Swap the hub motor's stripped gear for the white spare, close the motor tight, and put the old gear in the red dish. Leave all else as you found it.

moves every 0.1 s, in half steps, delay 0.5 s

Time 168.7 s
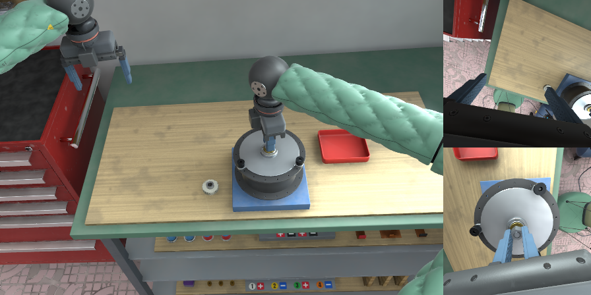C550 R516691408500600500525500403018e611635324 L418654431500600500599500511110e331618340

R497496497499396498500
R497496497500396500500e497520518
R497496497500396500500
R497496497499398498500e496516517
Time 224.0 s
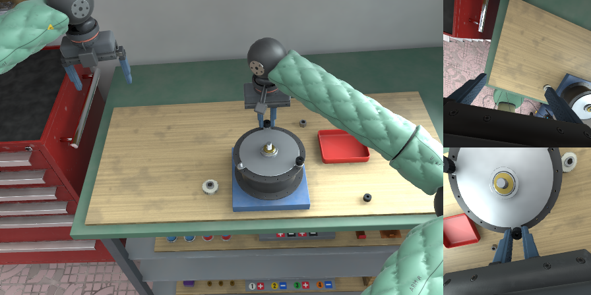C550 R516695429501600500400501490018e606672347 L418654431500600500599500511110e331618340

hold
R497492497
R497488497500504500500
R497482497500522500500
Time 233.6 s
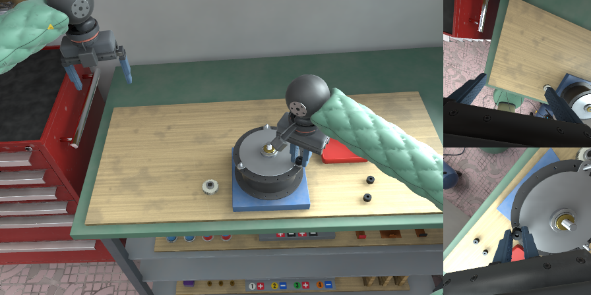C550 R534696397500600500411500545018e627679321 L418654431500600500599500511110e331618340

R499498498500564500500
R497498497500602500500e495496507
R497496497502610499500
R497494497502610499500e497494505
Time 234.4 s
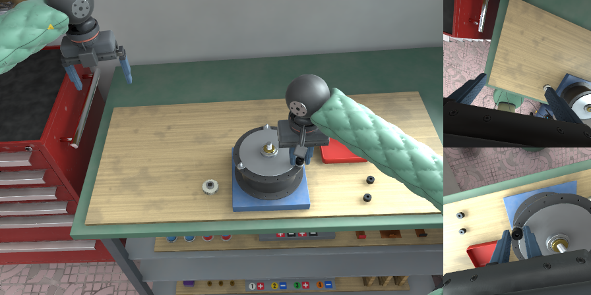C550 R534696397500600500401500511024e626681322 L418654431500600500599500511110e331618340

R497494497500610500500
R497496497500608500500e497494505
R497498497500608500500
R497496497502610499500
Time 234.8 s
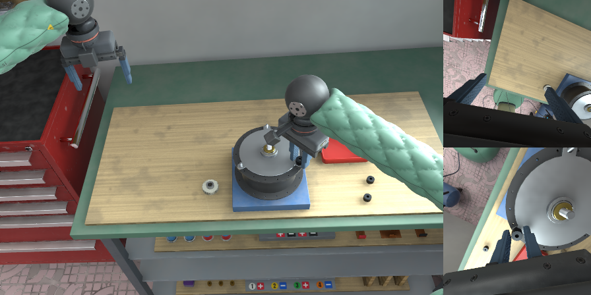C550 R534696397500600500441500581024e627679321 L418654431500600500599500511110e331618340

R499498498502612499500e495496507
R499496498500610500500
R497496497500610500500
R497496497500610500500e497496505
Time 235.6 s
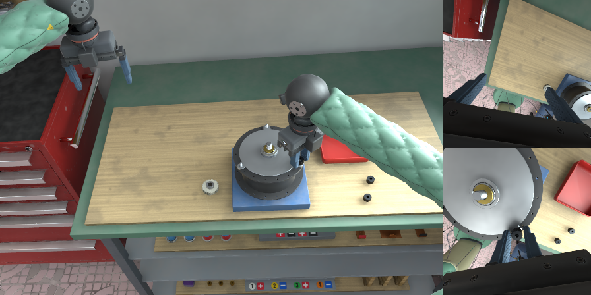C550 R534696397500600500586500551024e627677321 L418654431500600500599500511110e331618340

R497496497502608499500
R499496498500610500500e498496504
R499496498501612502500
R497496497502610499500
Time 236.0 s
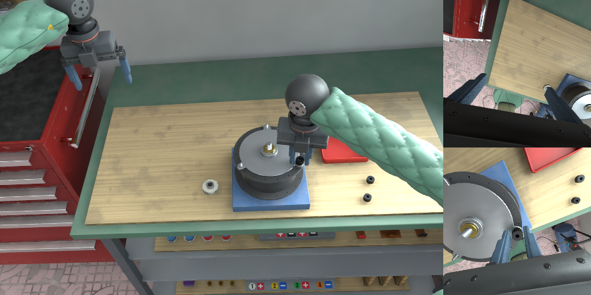C550 R534696397500600500595500470024e627675320 L418654431500600500599500511110e331618340

R497496497500600500500e495496507
R499496498500564500500
hold
R497498497500502500500
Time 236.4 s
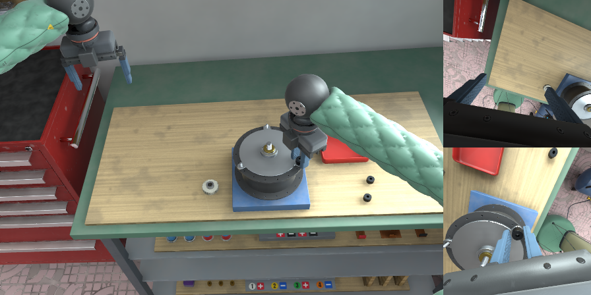C550 R534696397500600500552499415024e627674320 L418654431500600500599500511110e331618340

hold
R497496497502492499476
R499496498502454499500
R499496498500412500500e496504508
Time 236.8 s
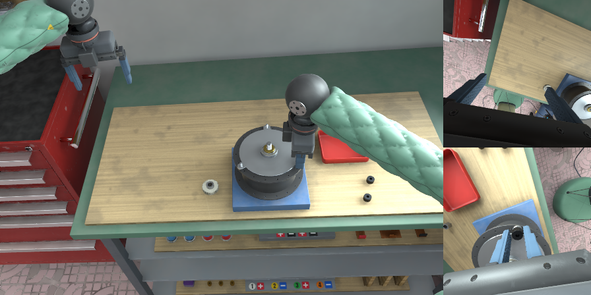C550 R534696397500600500485500401024e627673319 L418654431500600500599500511110e331618340

R497496497498394501500
R499496498500394500500
R499496498500390500500e495504509
R499496498500390500500
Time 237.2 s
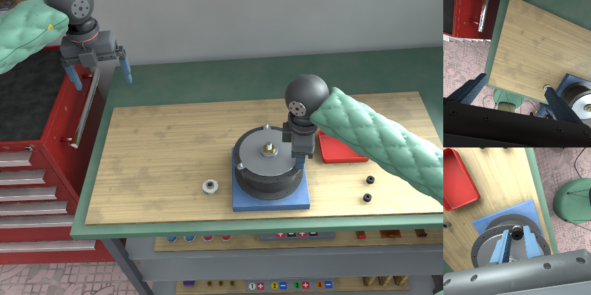C550 R534696397501600500492500400024e627673319 L418654431500600500599500511110e331618340

R499496498500392500500
R499498498500392500500
R499496498500392500500e495504509
R499496498500392500500
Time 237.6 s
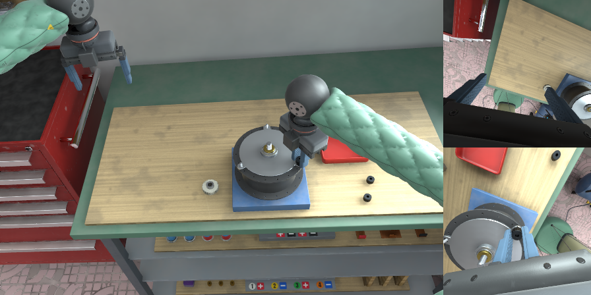C550 R534696397500600500565500424019e627674320 L418654431500600500599500511110e331618340

R499498498500388500500
R499498498499388498500e493508514
R499498498499392498500
R499498498500392500500e493504511
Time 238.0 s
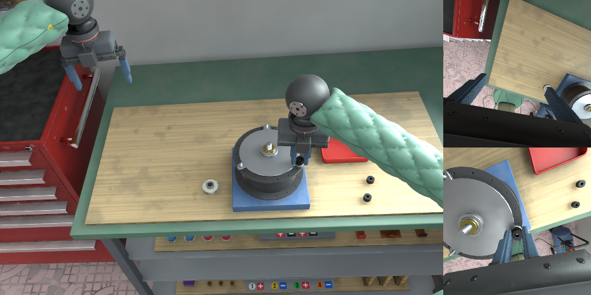C550 R534696397500600500599500487019e627676320 L418654431500600500599500511110e331618340

R499496498500390500500
R499496498500390500500
R499498498500390500500e495506509
R499498498500390500500
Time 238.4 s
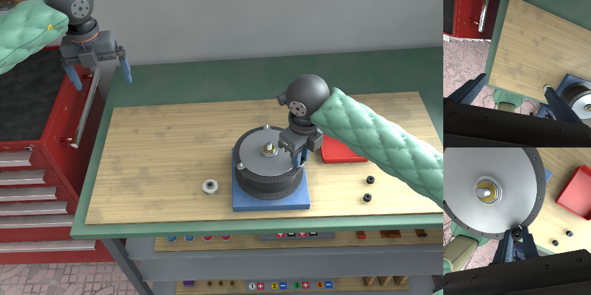C550 R534696397500600500569500572019e627677321 L418654431500600500599500511110e331618340

R499498498500390500500
R499498498500390500500e495506509
R499498498500390500500
R499498498500392500500
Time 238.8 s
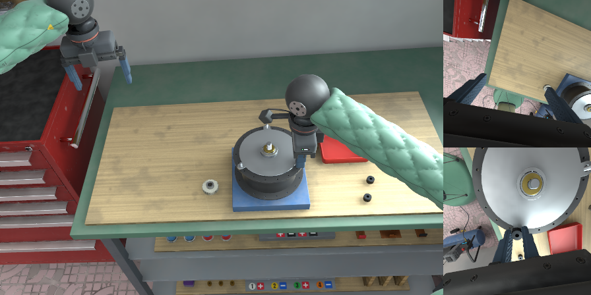C550 R534696397500600500494500600019e627678321 L418654431500600500599500511110e331618340

R499498498499390498500e495510512
R499498498499392498500
R499498498500392500500e493506511
R499498498500408500510
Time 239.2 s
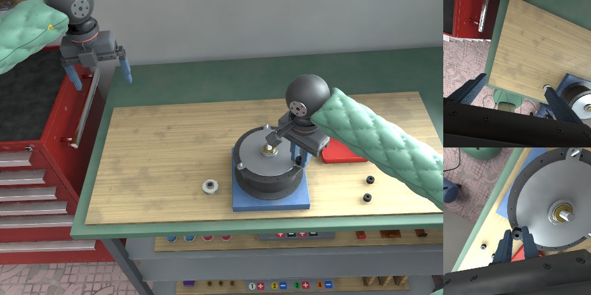C550 R534696397500600500422500562019e627679321 L418654431500600500599500511110e331618340

R499498498500482500506
R499498498500564500500e497498505
R497496497500602500500
R497494497502610499500
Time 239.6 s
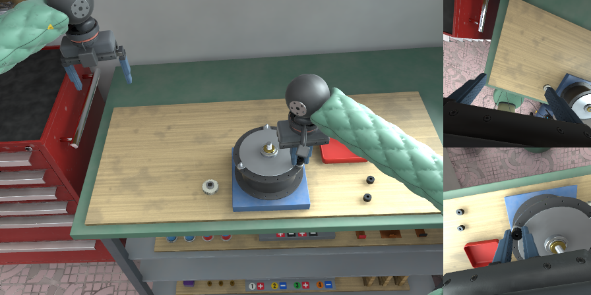C550 R534696397500600500401500484019e626681322 L418654431500600500599500511110e331618340

R497496497502612499500e497496505
R497496497500608500500
R497496497500610500500e498490501
R499498498500610500500
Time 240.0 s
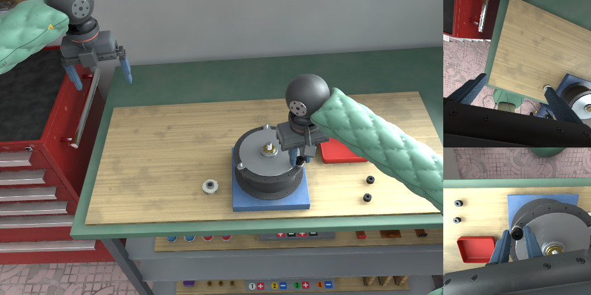C550 R534696398500600500402500479025e626681322 L418654431500600500599500511110e331618340

R499496498502610499500
R497496497500610500500
R497496497500610500500e495494507
R499496498500610500500
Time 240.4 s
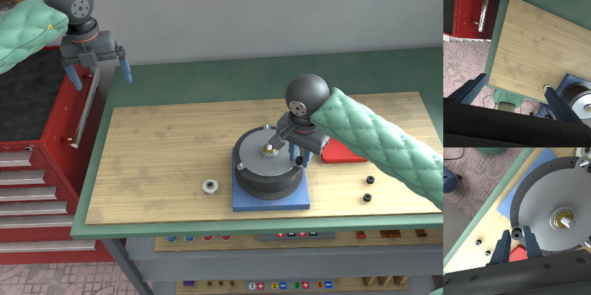C550 R534696397500600500419500559025e626680322 L418654431500600500599500511110e331618340

R497496497500608500500
R497498497500610500500e497498505
R499496498502608499500
R497496497502608499500e498490501
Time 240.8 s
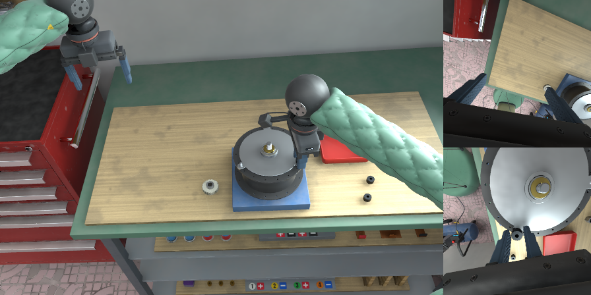C550 R534696397500600500500500600025e626678321 L418654431500600500599500511110e331618340

R497496497500608500500
R499494498500608500500
R499496498500612500500
R497498497501608502500e498496501
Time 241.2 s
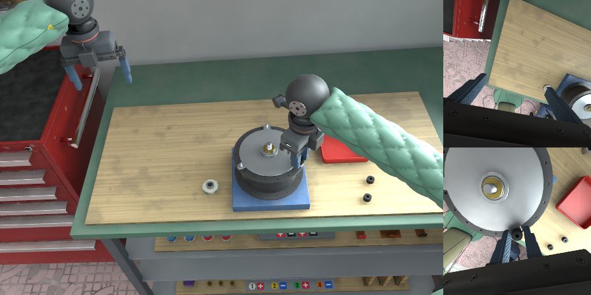C550 R534696397500600500567500574025e627677321 L418654431500600500599500511110e331618340

R497498497501610502500
R497494497500608500500
R499496498500610500500e495494507
R499498498502612499500
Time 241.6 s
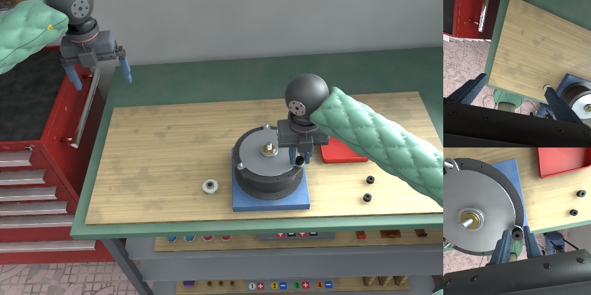C550 R534696397501600500600499501025e627675320 L418654431500600500599500511110e331618340

R497496497502608499500
R497496497500594500475
R499496498500516500500e497496505
R499496498500434500500
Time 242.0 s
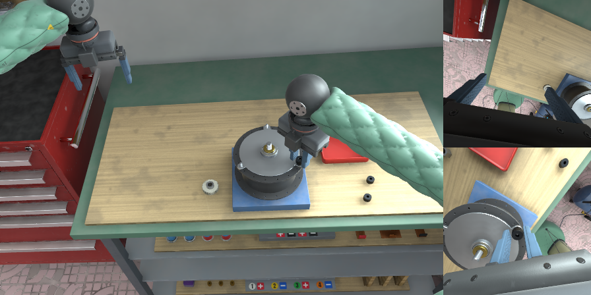C550 R534696397500600500569500427025e627674320 L418654431500600500599500511110e331618340

R499496498500398500500
R499496498500390500500
R499496498500388500500e496504508
R499496498500390500500
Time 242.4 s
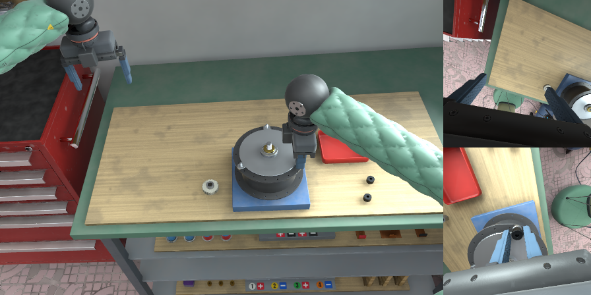C550 R534696397500600500496500400019e627673319 L418654431500600500599500511110e331618340

R499496498500388500500
R499496498500388500500e495504509
R499496498500390500500
R499496498500390500500
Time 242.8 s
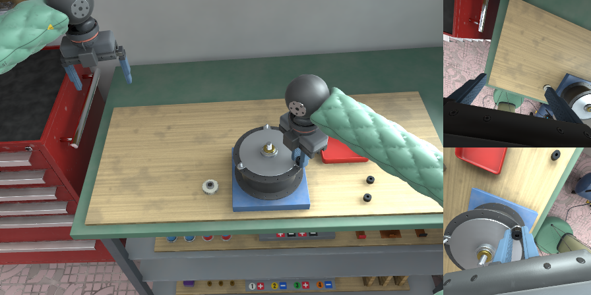C550 R534696397500600500564500424019e627674320 L418654431500600500599500511110e331618340

R497496500500390500500
R497496500500390500500e493508514
R497496500500388500500
R497496500500390500500e495504509
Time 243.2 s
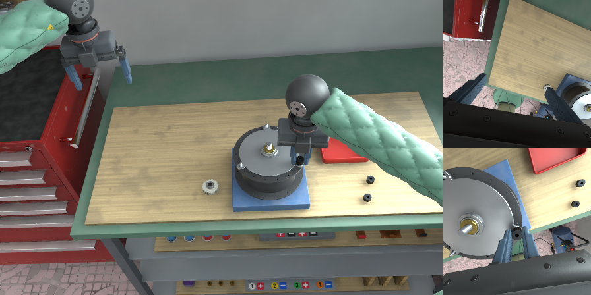C550 R534696397500600500599500486019e627675320 L418654431500600500599500511110e331618340

R497496500500390500500
R497496500500388500500
R497496497500392500500e495504509
R497496497500392500500
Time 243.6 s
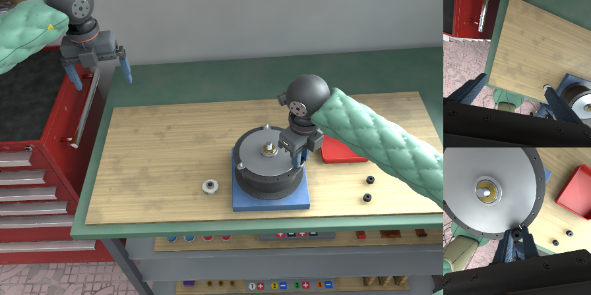C550 R534696397500600500570500572019e627677321 L419654431500600500599500511110e331618340

R497496497500390500500
R496496498500388500500e493510514
R496496498500392500500
R497496497500390500500e495506509
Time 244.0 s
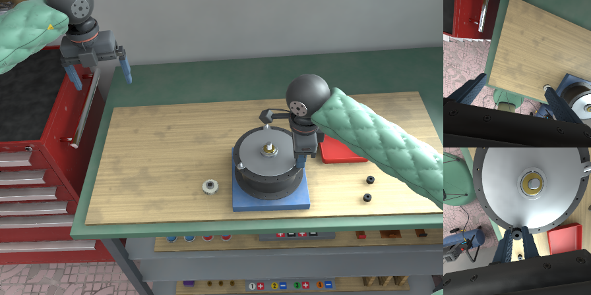C550 R534696397500600500494500600019e627678321 L418654431500600500599500511110e331618340

R497496497500390500500
R497496497500390500500
R497496497500390500500e495506509
R497496497500396500500
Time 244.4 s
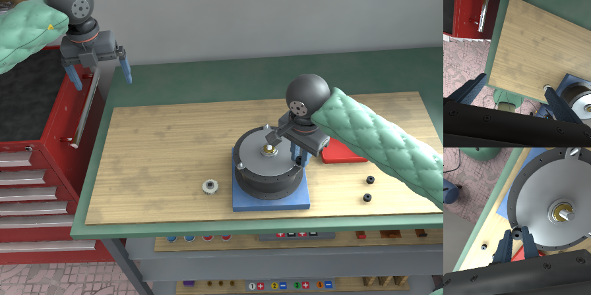C550 R534696397500600500422500562019e626679322 L418654431500600500599500511110e331618340

R497496497500436500500
R497496497500478500500
hold
hold
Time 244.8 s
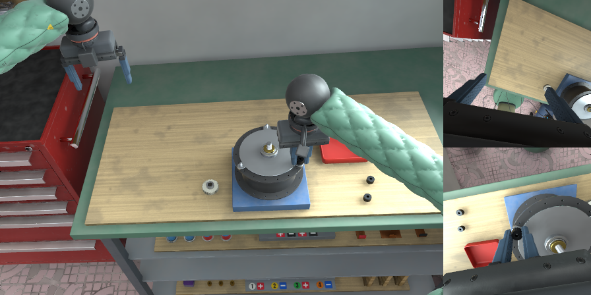C550 R534695397500600500400500495019e626681322 L418654431500600500599500511110e331618340

R499496498500546500510
R499496498500594500506e497496505
R497496497502610499500
R497496497502610499500e497490503
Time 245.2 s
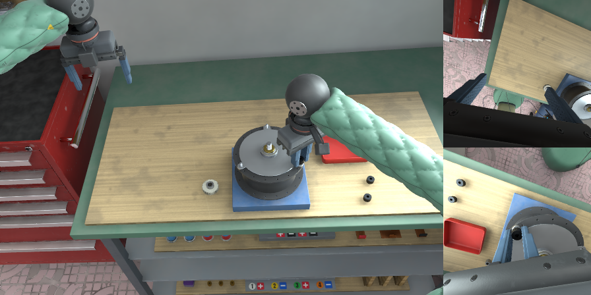C550 R534695397500600500415500448019e626681323 L418654431500600500599500511110e331618340

R499498498500608500500
R499496498500610500500
R497496497500610500500
R497496497500610500500e497494505
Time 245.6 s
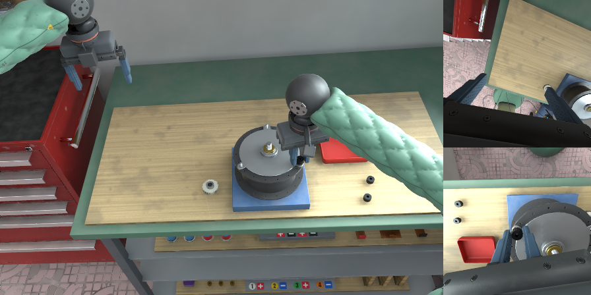C550 R534695397500600500400500490029e626681322 L418654431500600500599500511110e331618340

R499496498500608500500
R497496497500610500500
R497498497500610500500e497498505
R499496498502612499500
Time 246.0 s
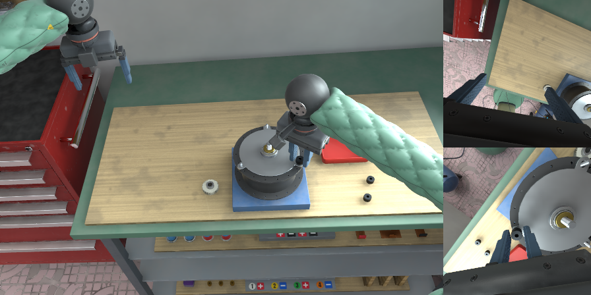C550 R534696397500600500426500567025e626679322 L418654431500600500599500511110e331618340

R499496498502612499500e495494507
R497496497500608500500
R497496497500610500500e498496504
R497496497500610500500
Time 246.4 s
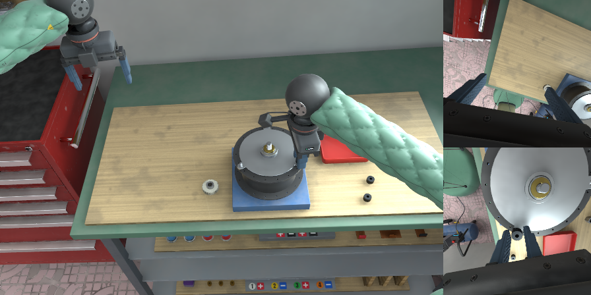C550 R534695397500600500488500599025e627678321 L418654431500600500599500511110e331618340

R499496498500608500500e498492501
R499498498500610500500
R497496497500610500500
R497496497502608499500
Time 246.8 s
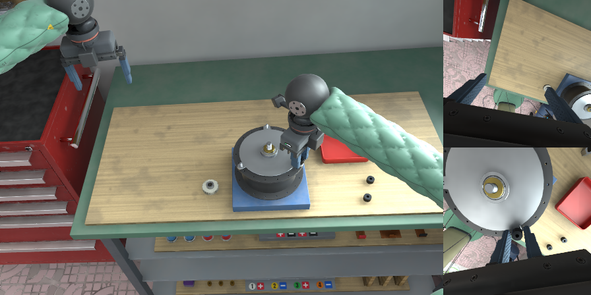C550 R534695397500600500574500568025e627677321 L418654431500600500599500511110e331618340

R499496498502610499500e498496504
R499496498501610502500
R497496497501610502500
R497498497500610500500e497496505
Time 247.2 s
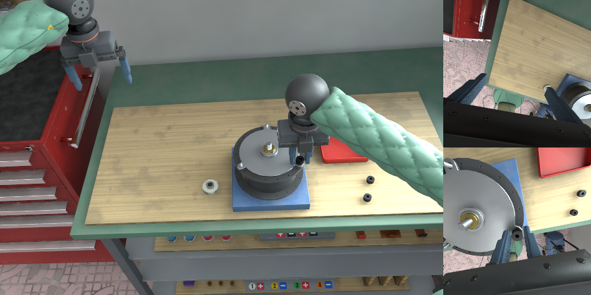C550 R534696397500600500600500501025e627675320 L418654431500600500599500511110e331618340

R497496497500608500500
R497496497500594500475
R499496498500516500500e497496505
R499496498502436499500
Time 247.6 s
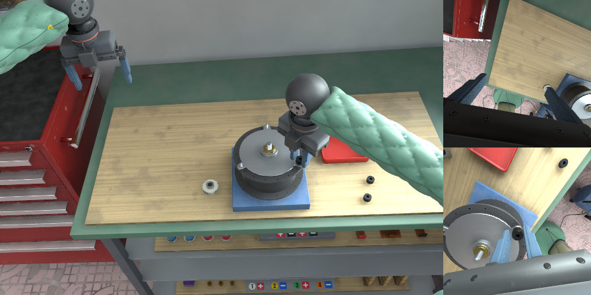C550 R534695397500600500560500420025e627674320 L418654431500600500599500511110e331618340

R499494498502398499500
R499494498500390500500
R499494498500390500500e495504509
R499494498500388500500
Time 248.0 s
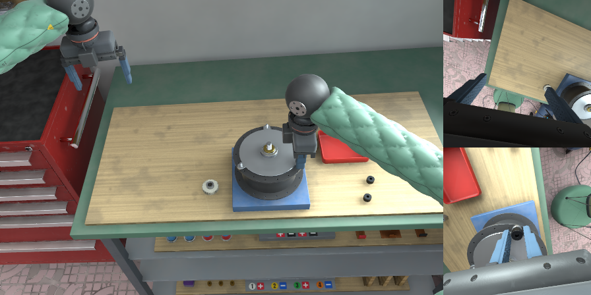C550 R534696397500600500496500400019e627673319 L418654431500600500599500511110e331618340

R499494498500390500500
R499494498500390500500e495502509
R499494498500390500500
R499494498500390500500
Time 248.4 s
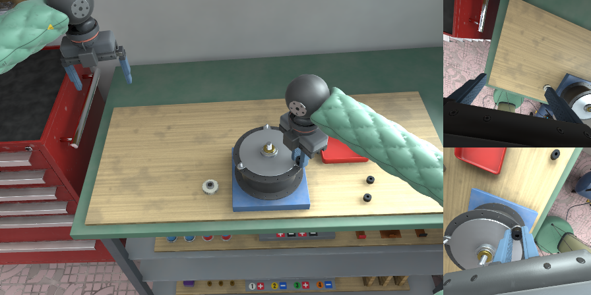C550 R534696397500600500564500424018e627674320 L418654431500600500599500511110e331618340

R497494500500390500500
R497494500500390500500e496508511
R497494500500390500500
R497494500500392500500e498504507
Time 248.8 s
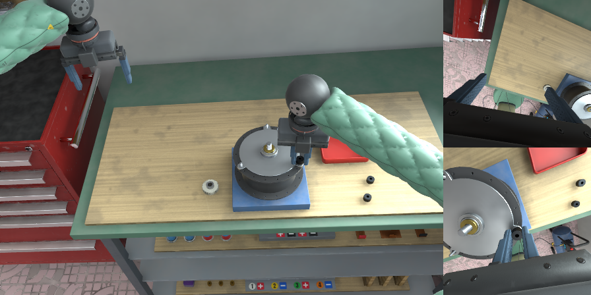C550 R534696397500600500600500496018e627675320 L418654431500600500599500511110e331618340

R497494500500392500500
R496494498500392500500
R496494498500392500500e496504508
R496494498500388500500
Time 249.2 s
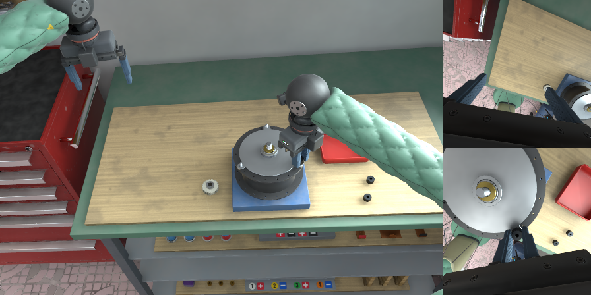C550 R534696397500600500576500565018e627677321 L418654431500600500599500511110e331618340

R497494497500392500500
R497496497500392500500
R497496497500392500500e496508508
R497494497500390500500
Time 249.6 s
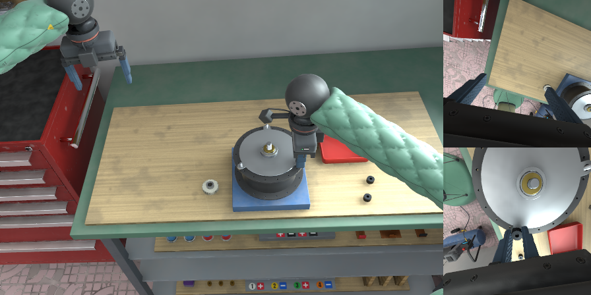C550 R534696397501600500505500600018e626678321 L418654431500600500599500511110e331618340

R497494497500390500500e495506509
R499494498500392500500
R499492498498390501500
R499494498498398501500e495506509
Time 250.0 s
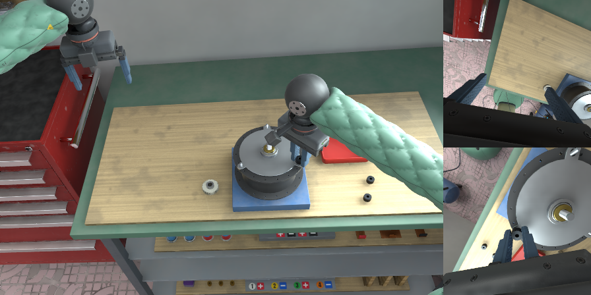C550 R534695397501600500422500562018e626679322 L418654431500600500599500511110e331618340

R497496497500438500500
hold
hold
R499496498500500500500
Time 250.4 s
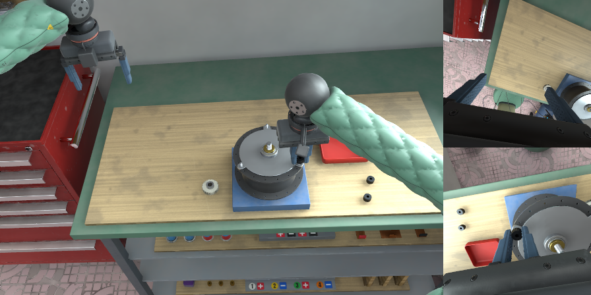C550 R534695397501600500400501494018e626680322 L418654431500600500599500511110e331618340

hold
L500498497500500500460
R497492497 L511500494500500500460
R497488497500502500500 L525502490500502500460
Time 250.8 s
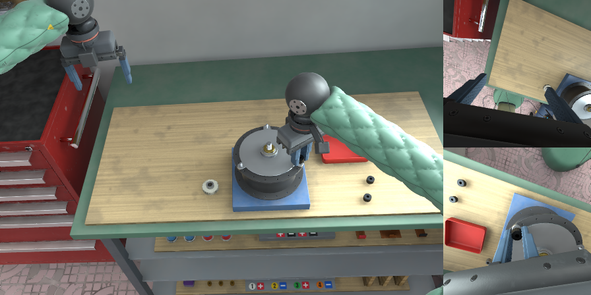C550 R534694397500600500415500448018e626681323 L418654431500600500599500511110e331618340

R499482498500514500500 L543506486500502500463
R503476497500530500500 L557510484502502499500
R513468497500542500500 L574514480502504499500e550502526
R529466497502548499500 L586516476e561498527
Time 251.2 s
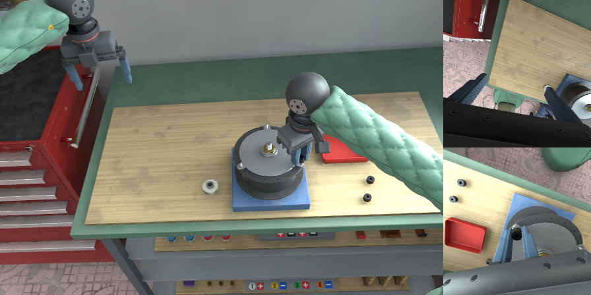C550 R534694397500600500415500448018e626681323 L419654431500600500599500511097e331618340

R553480498502552499500 L596518473500502500500e568502532
R577498499500554500500 L605522471e573506536
R591522500500552500500 L608524471500504500500e578508535
R597542501500552500500 L604522472e581508532
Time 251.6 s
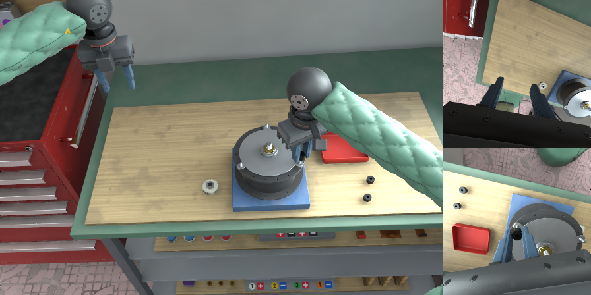C550 R535691397500600500408500462018e626680323 L430657429500600500600500509049e336618343

R591562500502554499500 L604524472e582510531
R577574499502552499500 L601524472500502497500e584512530
R558582499500552497500 L604526472500504497500e588514529
R540582498500550500500 L602526473500504500500e592518528
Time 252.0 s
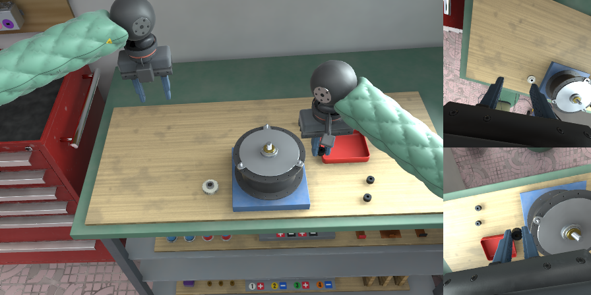C550 R548689398500600500400500500018e629680316 L452662423500600500600500507049e348616347

R522576498500552500500 L604530472e598520525
R509564498502552499500 L602532473500502500500e596522522
R502550499502552499500 L593532475502504499500e591524519
R499536498500552500500 L583532476e584526517
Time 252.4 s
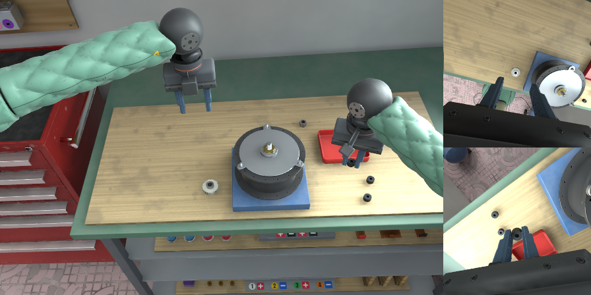C550 R567704398500600500408500540018e636685301 L475668417500600500600500505049e364616352

R497526497500544500500 L570530479500502497500e575528516
R497518497500534500500 L556528483499504498500
R499510498500520500500 L535526489
R497502500500508500513 L519522492
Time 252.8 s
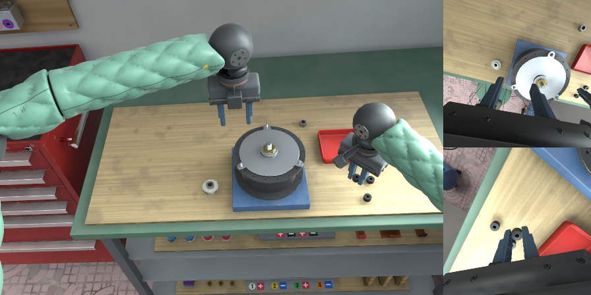C550 R572719398500600500428500569018e639688294 L496674413499600500600501503049e382618355

R496498498 L508512494
hold
hold
hold
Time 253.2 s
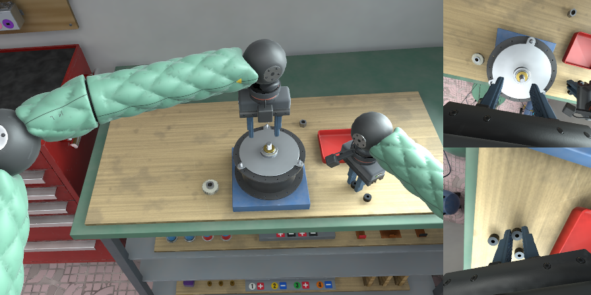C550 R572727398500600500456500590018e639690293 L514682408500600499600500500049e396621357

hold
hold
hold
hold
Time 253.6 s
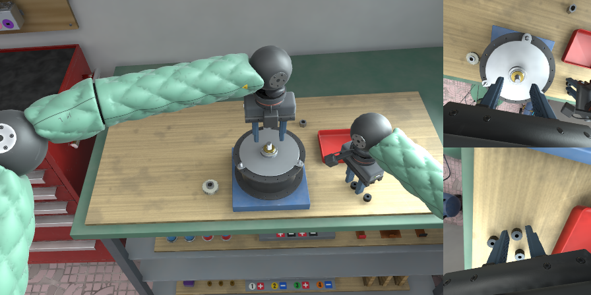C550 R572727398500600500458500591031e639690293 L516685408500600499600500500049e398623358

L496494495
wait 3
L497506497
L497518497503500500500
L497528497
